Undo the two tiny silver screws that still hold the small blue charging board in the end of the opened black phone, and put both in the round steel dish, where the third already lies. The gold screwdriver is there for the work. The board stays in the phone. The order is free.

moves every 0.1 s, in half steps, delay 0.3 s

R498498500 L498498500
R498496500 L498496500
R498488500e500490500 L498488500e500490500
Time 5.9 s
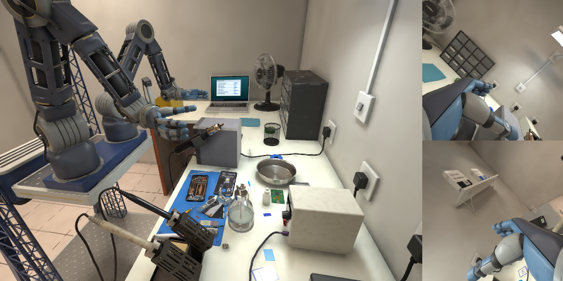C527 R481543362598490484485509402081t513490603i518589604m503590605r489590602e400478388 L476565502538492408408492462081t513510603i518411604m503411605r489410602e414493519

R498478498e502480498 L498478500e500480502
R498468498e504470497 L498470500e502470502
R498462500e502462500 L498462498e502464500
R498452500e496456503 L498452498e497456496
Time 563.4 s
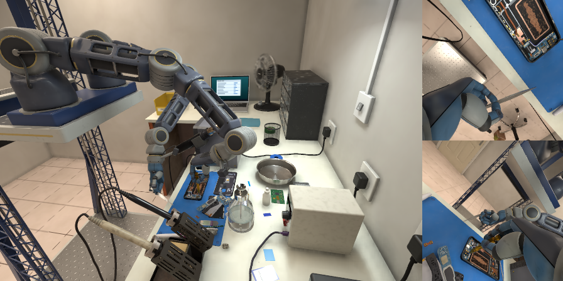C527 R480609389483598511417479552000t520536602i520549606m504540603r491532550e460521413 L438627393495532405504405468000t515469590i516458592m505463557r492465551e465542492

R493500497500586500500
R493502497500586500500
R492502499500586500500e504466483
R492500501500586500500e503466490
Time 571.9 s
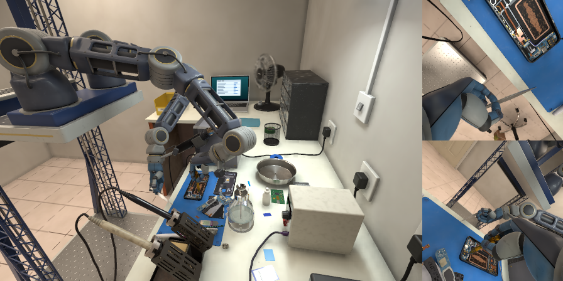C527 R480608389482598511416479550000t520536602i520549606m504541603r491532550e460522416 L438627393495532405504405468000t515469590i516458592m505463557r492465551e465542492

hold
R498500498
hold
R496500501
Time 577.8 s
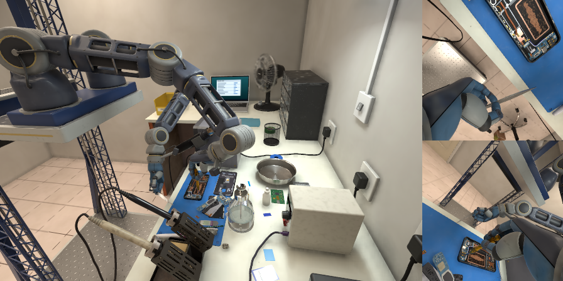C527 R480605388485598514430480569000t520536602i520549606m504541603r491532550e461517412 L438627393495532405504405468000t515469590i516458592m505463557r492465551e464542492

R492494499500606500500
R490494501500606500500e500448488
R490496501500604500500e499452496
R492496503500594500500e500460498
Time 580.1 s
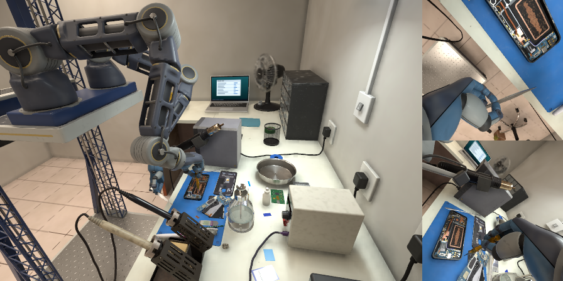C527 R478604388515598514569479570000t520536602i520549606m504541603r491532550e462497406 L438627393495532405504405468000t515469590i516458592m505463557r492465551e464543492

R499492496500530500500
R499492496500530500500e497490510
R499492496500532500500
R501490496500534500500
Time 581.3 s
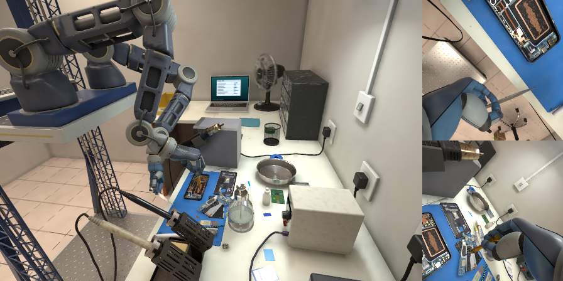C527 R479599385520598501598480505000t520536602i520549606m504541603r491532550e460485410 L438627393495532405504405468000t515469590i516458592m505463557r492465551e464543492

R499474482502544502500 L500488500
R495472477503544506500 L502476502504504497500
R489474467506542513500 L511466505509512493500
R482476460513536520500 L519460507514518488500
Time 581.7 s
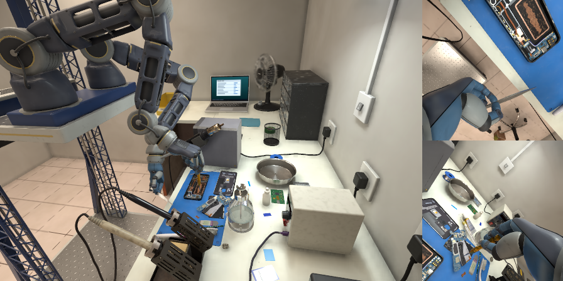C527 R480594382519598494593480470000t520536602i520549606m504541603r491532550e457477415 L438626393496531405504405468000t515469590i516458592m505463557r492465551e464543493

R475480453518532526500 L523462509518524485500
R469482454520528529500 L525468508522530483500
R468488458523524531500 L530470510525532480500
R468496462525522531500 L532472512527534480500
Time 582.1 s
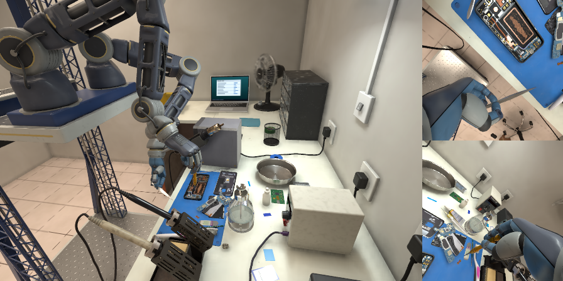C527 R478589375508600496583491445000t520536602i520549606m504541603r491532550e454468412 L441620394490538408496407463000t515469590i516458592m505463557r492465551e470532488

R469502468525522531500 L534474511529538478500
R469508478523522531500 L536476511531540475500
R470514486523520531500 L536478511533542475500
R471522492522520529500 L536478511534542473500
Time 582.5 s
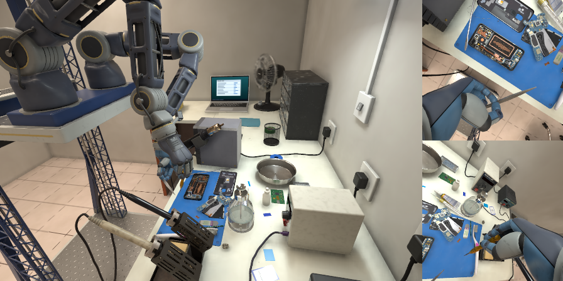C527 R470588366484597516568522430000t520536602i520549606m504541603r491532550e449458393 L448614398474558423470419449000t515469590i516458592m505463557r492465551e476501463

R473526498522522529500 L538478509534544473500
R474528502522520527500 L540480508534544473500
R475530506522520527500 L540482508534544473500t501496498r500500499
R475530510520520527500 L539486506536544471500i501504498m500500499e441478414
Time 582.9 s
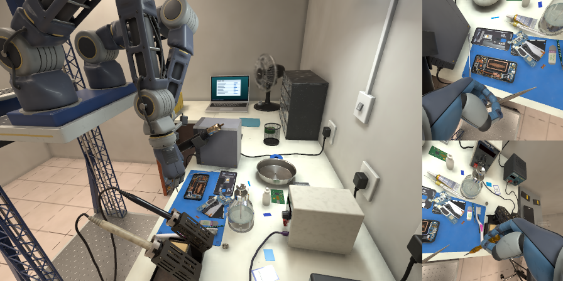C527 R464591364469589533551545427000t520536602i520549606m504541603r491532550e448459383 L455611400468578446443438446000t515469590i516458592m505463557r492465551e470485442

R475532512520518525500 L537488507534544471500t501495498m500499498r500500498e447494427
R476534514520518523500 L535492507534542473500e452502436
R474534514517516522500 L535494503533540475500
R476534518517516522500 L533498501531538475500m500500499r500499499
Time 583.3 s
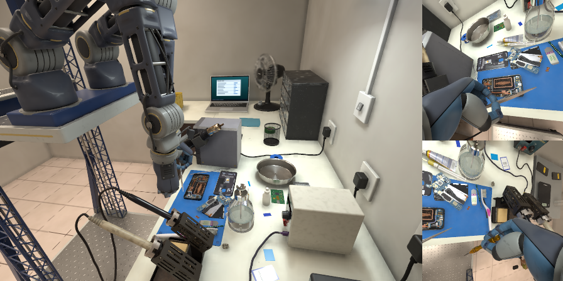C527 R458598366457572554525567430000t520536602i520549606m504541603r491532550e450470372 L465607403475595483414470460000t515469590i516458592m506463557r492465550e454475417

R477536520515516520500 L531500502529536478500
R477536520515514520500 L528502500527534478500t501496498
R477534522515512518500 L526506498523530480500t501497499i500503499m500500501r500500501
R477534524512512516500 L524510499520528483500r500501502
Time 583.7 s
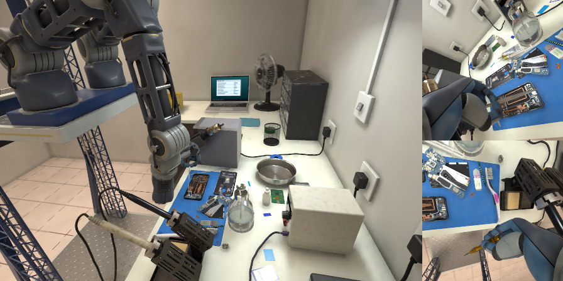C527 R453605369454556568504579438000t520536602i520549606m504541603r491532550e452481366 L473607405492599512402494483000t515468590i517458592m506463555r492464548e446479406

R479532523510510513500 L522516497516524486500m500500502
R483528521510510511500 L520520495514518488500e501542490
R484524518507508509500 L511518494509510493500
R488518516505506507500 L504510497
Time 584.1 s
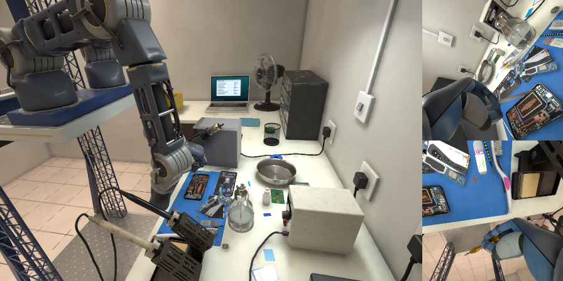C527 R448613374454543578488584447000t520536602i520549606m504541603r491532550e453493363 L480609405509595528401508506000t515469590i516458592m506463555r492465549e441486400

R491508509
R496502503 L500500500
R498500500500500500500
L498498502
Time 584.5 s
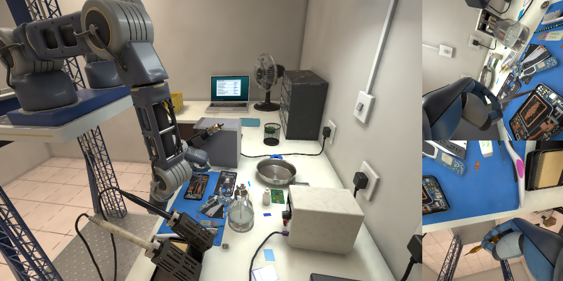C527 R445617378456536582479585452000t520536602i520549606m504541603r491532550e453498362 L483612404516593533402512513000t515469590i516458592m506463556r492465550e442490399

hold
hold
hold
Lt500498499m500500501r500500501
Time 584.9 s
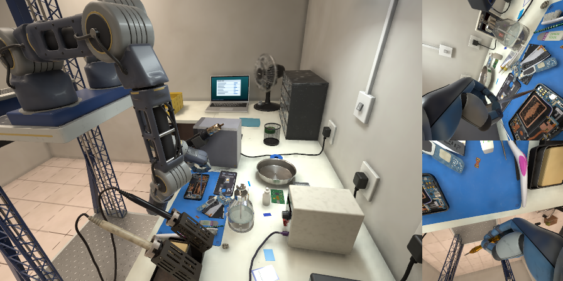C527 R445618378456535582479585452000t520536602i520549606m504541603r491532550e453499362 L483612404515593533402512513000t515469590i516458592m506463556r492465550e442490399

Li500502498
Lm500501502
Lr500501501
Lt500498499
Lm500500501r500501501
Lr500500501
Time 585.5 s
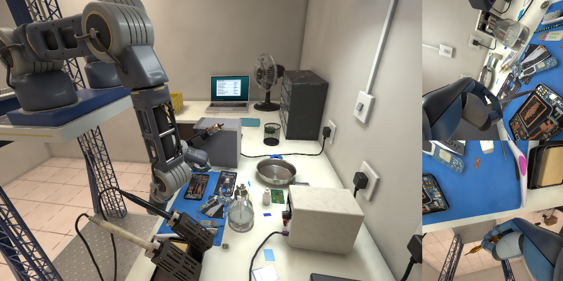C527 R445618378456535582479585452000t520536602i520549606m504541603r491532550e453499362 L483612404515593533402512513000t515469590i516457592m506463557r492465551e442490399

hold
hold
Lt500499499m500500501r500500501
hold
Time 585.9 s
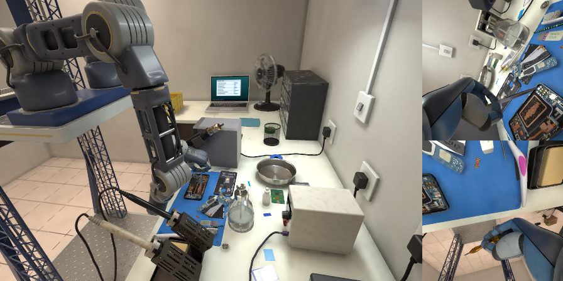C527 R445618378456535582479585452000t520536602i520549606m504541603r491532550e453499362 L483612404515593533402512513000t515469590i516457592m506464559r492466552e442490399

hold
Li500502499
L498498502
hold
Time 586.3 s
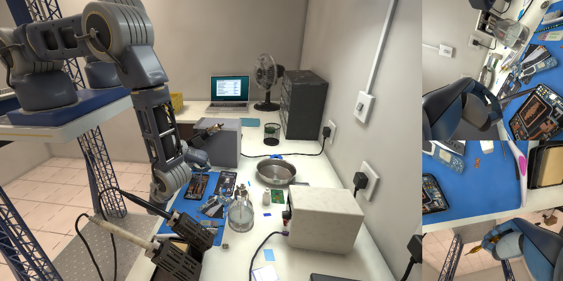C527 R445618378456535582479585452000t520536602i520549606m504541603r491532550e453499362 L483612404515593533402512513000t514470590i516457592m506464559r492466553e442490399

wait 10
L498500500
Lt501498500
L498500500
L498500500
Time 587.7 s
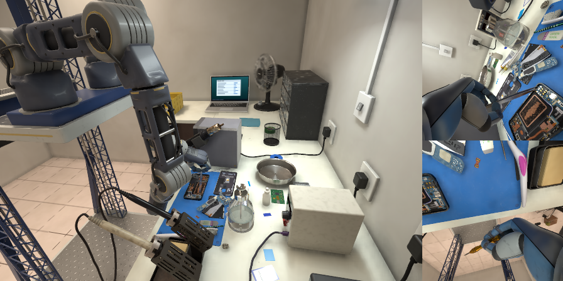C527 R445618378456535582479585452000t520536602i520549606m504541603r491532550e453499362 L483612404515593533402512513000t514470590i516457592m506464559r492466553e442490399

hold
hold
hold
L498498500
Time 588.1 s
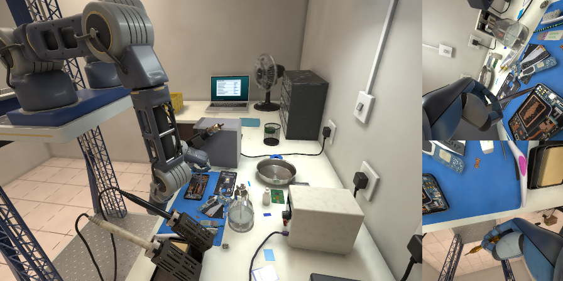C527 R445618378456535582479585452000t520536602i520549606m504541603r491532550e453499362 L482613404515593533402512513000t515470591i516457592m506464559r492466553e442491399

L496498501
L494498501
L494498501
L496498499
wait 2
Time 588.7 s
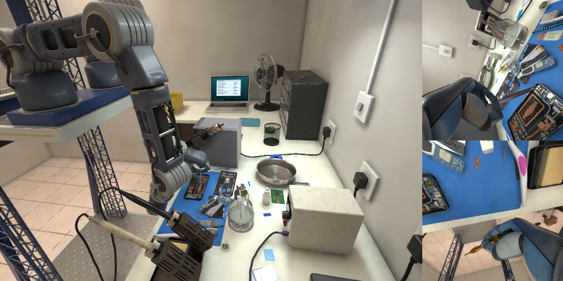C527 R445618378456535582479585452000t520536602i520549606m504541603r491532550e453499362 L482613404515593533402512513000t515470591i516457592m506464559r492466553e442490399

hold
hold
L498500502
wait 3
L498498500
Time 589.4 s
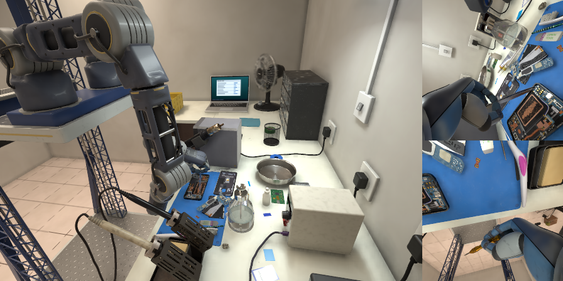C527 R445618378456535582479585452000t520536602i520549606m504541603r491532550e453499362 L482613404515593533402512513000t515470591i516457592m506464559r492466553e442491399

hold
hold
L498500500
hold
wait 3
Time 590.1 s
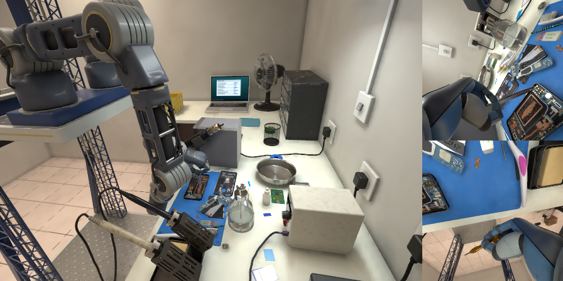C527 R445618378456535582479585452000t520536602i520549606m504541603r491532550e453499362 L482613404515593533402512513000t515470591i516457592m506464559r492466553e441491399

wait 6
L498500502
hold
hold
hold
hold
Lt500497499r500500499
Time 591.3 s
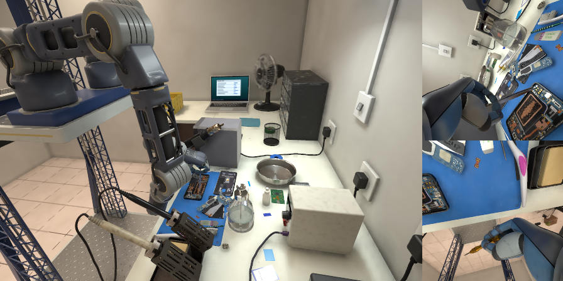C527 R445618378456535582479585452000t520536602i520549606m504541603r491532550e453499362 L481613404515593533402512513000t515470591i516457592m506464559r492466553e442491399

hold
Lm500500499
hold
hold
hold
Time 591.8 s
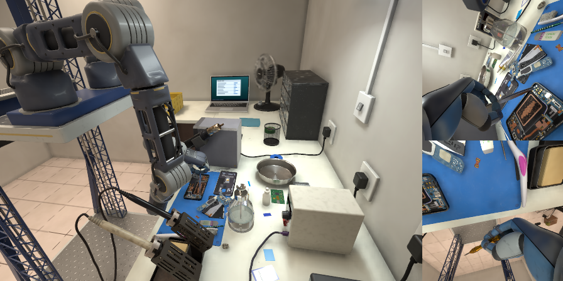C527 R445618378456535582479585452000t520536602i520549606m504541603r491532550e453499362 L481613404515593533402512513000t515469591i516457592m506464559r492466552e442491399

Lt501497498i501504498
Lr500500499
Lm500499499
Lt500497498
hold
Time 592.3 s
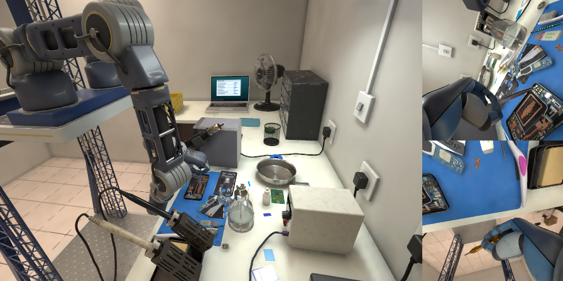C527 R445618378456535582479585452000t520536602i520549606m504541603r491532550e453499362 L481613404515593533402512513000t515469590i516457592m506464559r492466552e442491399

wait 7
L498496500
L500494500
hold
L498496502
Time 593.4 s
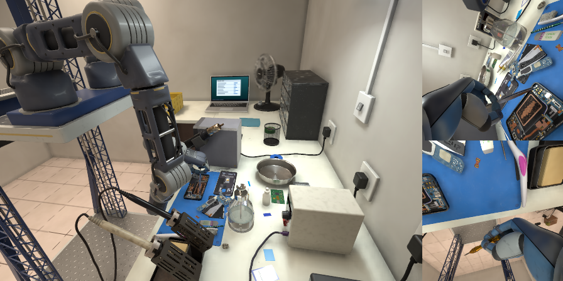C527 R445618378456535582479585452000t520536602i520549606m504541603r491532550e453499362 L481613404515593533402512513000t515469590i516458592m506463558r492466551e441491399

L498494502
L498494500
L498494500
hold
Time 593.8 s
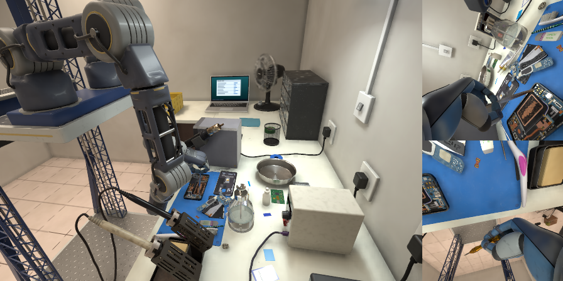C527 R445618378456535582479585452000t520536602i520549606m504541603r491532550e453499362 L482613404515593533402512513000t515469590i516458592m506463558r492466551e441491399

L498494502
hold
hold
hold
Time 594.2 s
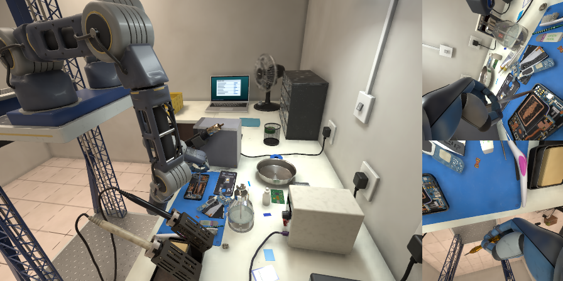C527 R445618378456535582479585452000t520536602i520549606m504541603r491532550e453499362 L482612403515593532402512513000t515469590i516458592m506463558r492466551e441490399

R503488495497498496500 L493488505496496503500
R508480489495494493500 L485478508493492505500
R512474484493492491500 L483476507489486508500
R514470482492492489500 L480482505486482512500
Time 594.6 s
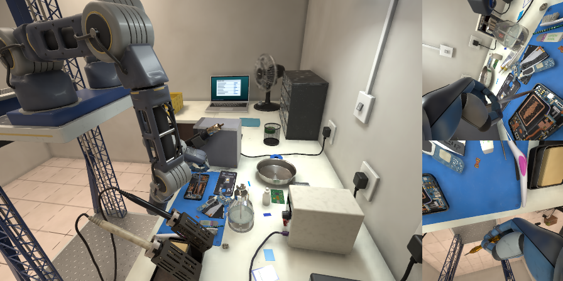C527 R445618378456536582480585452000t520536602i520549606m504541603r491532550e453499362 L481611404515593532401512513000t515469590i516458592m506463558r492466551e441489399

R516466482490490487500 L479486505484478514500
R518464481488490486500 L477490505482476515500
R519462481488488484500 L474494504478472517500
R519462481485486482500 L474496504476470518500
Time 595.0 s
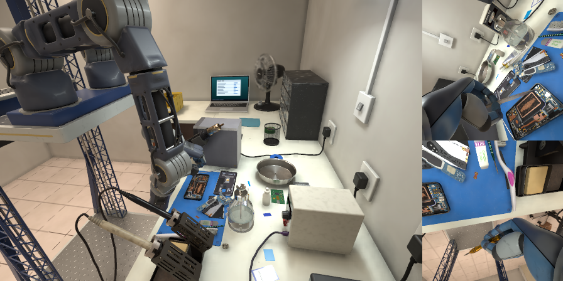C527 R449611373454545576491583445000t520536602i520549606m504541603r491532550e452489364 L477607405503597523400504498000t515469590i516458592m506463558r492466551e444481403

R522462483485486480500 L472498502475468520500
R522462483483484478500 L470500500473466522500
R520462485482484476500 L468502501473464522500
R521462489482482476500 L467504499473464522500
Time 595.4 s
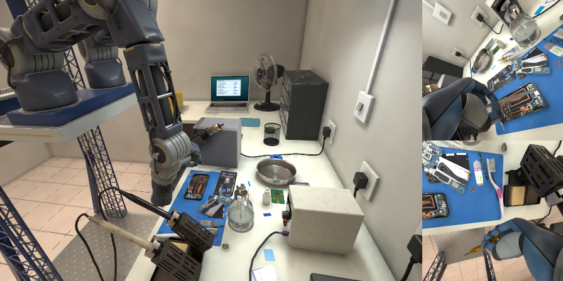C527 R453604369454559566507577437000t520536602i520549606m504541603r491532550e451478368 L471607405487599505403488477000t515469590i516458592m506463558r492466551e449477410

R521464489480482477500 L465506497471464522500
R521464491480482475500 L463510497469462523500
R521466495480482473500 L463512495469460525500
R522468497478480473500 L465512495469462525500
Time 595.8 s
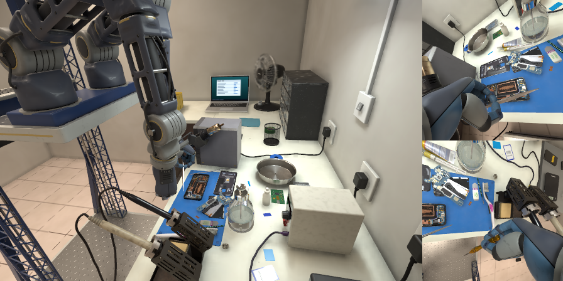C527 R458598365457573553526567430000t520536602i520549606m504541603r491532550e450469372 L464607403474595482414469459000t515469590i516458592m506463558r492466551e455476418

R522470501478480473500 L465514493469462525500
R525474506478480471500 L465516493469462523500
R526478512478478471500 L464516491471462522500
R525482517478478471500 L464516491471464522500
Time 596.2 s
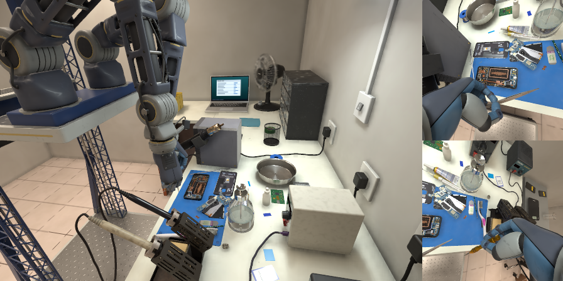C527 R463591363467588535548548427000t520536602i520549606m504541603r491532550e448460381 L457610401468582453436444446000t515469590i516458592m506463558r492466551e466480433

R526490525477480469500 L466516491471466522500
R527496532475478469500e520528586 L467518493473466520500
R528502540475476469500 L469520492475468520500
R527510545478476471500 L470520490476470518500
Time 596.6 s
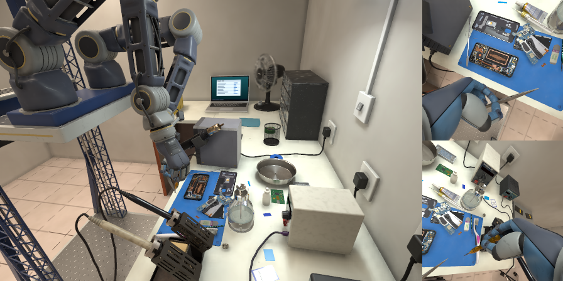C527 R471587366486598513570519431000t520536602i520549606m504541603r491532550e450458396 L448614398473561426467422448000t515469590i516458592m506463558r492466551e476500461

R525514545480472473500 L473522492478472517500
R518518544482468474500 L473526492480474515500
R511520537489462481500 L475530492482478513500
R507522531494458487500 L477532493483480510500t501497499r500499499
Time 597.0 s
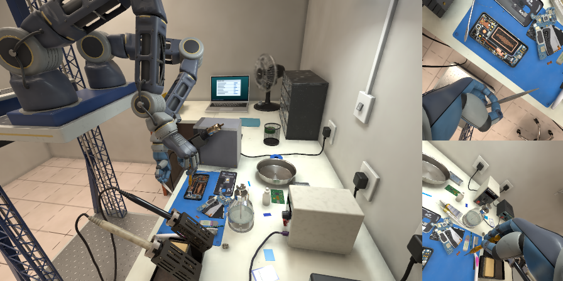C527 R477589374505600498581495442000t520536602i520549606m504541603r491532550e453465410 L443617395483546413487411456000t515469590i516458592m506463558r492466551e475517476

R499522524497458492500 L483532496489486508500
R495522519499458496500e514540488 L490528499495494505500
R494518513500458498500e512536484 L496516499498498502500
R494516513500458500500e510530482
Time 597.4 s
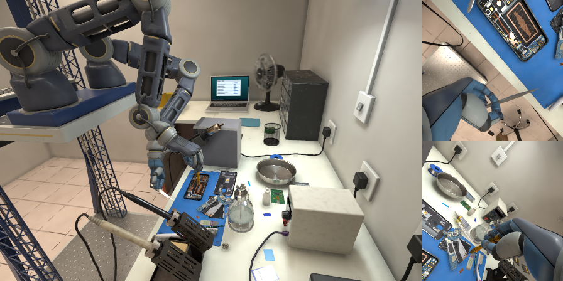C527 R480593382519598494593480469000t520536602i520549606m504541603r491532550e457476416 L439623393495533406502406467000t515469590i516458592m506463558r492465551e467537490

R494514511500458500500e509524480 L498500500
R494512511500458500500e507524481
R493510509502460500500e506524485
R495508507502464500500
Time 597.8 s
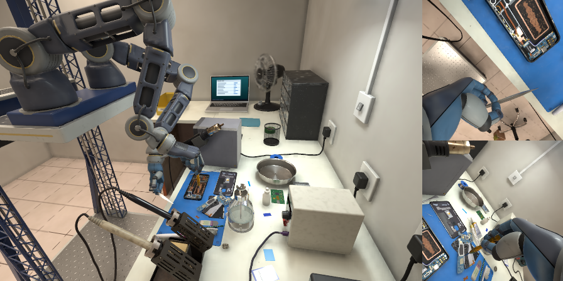C527 R479598385521598500598479504000t520536602i520549606m504541603r491532550e460485413 L438627393496531405504405469000t515469590i516458592m506463558r492465551e464543492

R495508507500464500500
R497508505500464500500
R497506505500466500500
R496506503500470500500
